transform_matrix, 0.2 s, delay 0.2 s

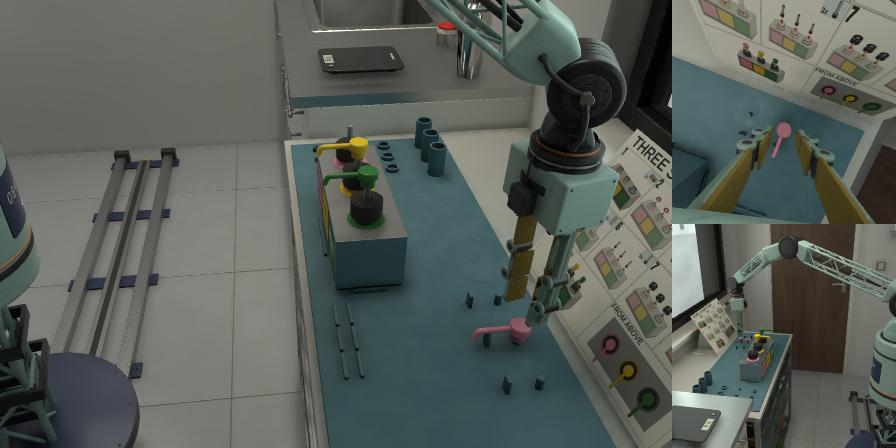R 895 -543 102, -1 0 -100, 3 -100 0, 46. Base. Camera 413 -1088 716, 26 77 -58, 95 -31 0
matrix: 0.999 0.032 -0.008 0.895 0.032 -0.999 -0.003 -0.543 -0.008 0.003 -1.000 0.102; gripper: 0.046
base: 0.000 0.000 0.000

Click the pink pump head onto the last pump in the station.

matrix: 0.999 0.041 -0.020 0.897 0.041 -0.999 0.000 -0.543 -0.020 -0.001 -1.000 0.072
